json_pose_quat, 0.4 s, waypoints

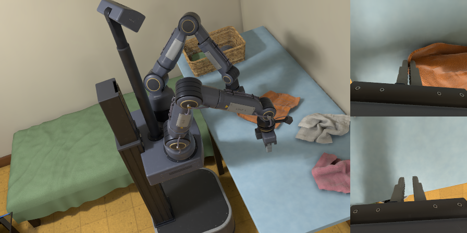R 400 -363 973, 1 0 -100, -17 -99 0, 16. L 405 52 838, 0 0 -100, 99 -15 0, 3. Base. Camera 19 -1312 2201, 4 73 -68, 94 -25 -22
{"right": {"position": [0.400, -0.363, 0.973], "rotation": [0.002, 0.996, -0.086, 0.003], "gripper": 0.016}, "left": {"position": [0.405, 0.052, 0.838], "rotation": [0.000, -0.758, -0.653, 0.001], "gripper": 0.003}, "base": [0.000, 0.000, 0.000]}

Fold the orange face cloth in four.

{"left": {"position": [0.379, 0.117, 0.838], "rotation": [0.004, -0.825, -0.566, 0.003], "gripper": 0.004}}
